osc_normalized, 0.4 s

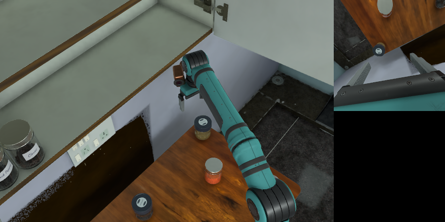R 787 -140 1092, 4 0 -100, 0 100 0, 110. Camera -3 420 2192, 57 -31 -77, -53 -84 -6

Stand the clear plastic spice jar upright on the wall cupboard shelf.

[-0.147, -0.178, -0.327, 0.011, -0.412, 0.057, -1.00]
